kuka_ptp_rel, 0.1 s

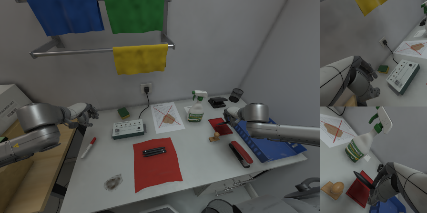R joints 6 92 -41 125 22 -48 66, 496 -515 856, 0 -25 -97, 100 -1 0, 0, tips 18 40 123, 19 63 123, 7 48 70, -11 45 62. L joints 37 73 -50 136 33 -60 60, 572 237 963, 17 -6 -98, -93 33 -18, 26, tips 15 -29 134, 25 -72 135, 7 -72 135, -11 -72 131. Torso joints 708. Base. Head -11 43. Camera 135 -17 1412, 72 -15 -68, -20 -98 0

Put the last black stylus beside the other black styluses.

R: PTP_REL {A1 1.00, A2 -1.88, A3 -0.53, A4 1.82, A5 -0.83, A6 -3.47, A7 0.26}
